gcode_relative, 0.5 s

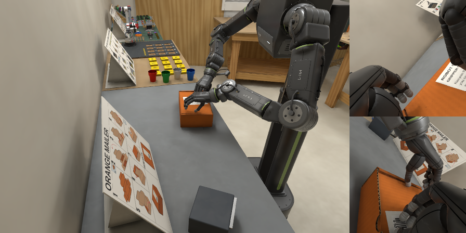R 368 10 886, 12 17 -98, 54 81 21, 11, tips 14 27 105, 18 51 105, 3 51 105, -10 52 102, -23 53 92. L 434 106 893, 40 -10 -91, -88 23 -42, 33, tips 12 -18 105, 18 -64 105, 3 -64 105, -11 -64 102, -23 -66 91. Base. Camera 518 1003 1463, 0 -82 -57, -100 1 -1

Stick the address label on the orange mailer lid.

T1 G91 G1 X4.7 Y-8.7 Z12.0 A-8.0 B5.3 C14.4 S24.7
T1 M100 (thumb) -3.4 1.2 -1.0
T1 M100 (index) 0.0 5.3 0.0
T1 M100 (middle) 0.0 5.3 0.0
T1 M100 (ring) 0.0 4.1 0.0
T1 M100 (little) 0.0 4.4 0.0
T2 G91 G1 X0.1 Y0.0 Z-0.1 A0.0 B0.0 C0.0 S44.2
T2 M100 (thumb) 1.3 3.0 -1.0
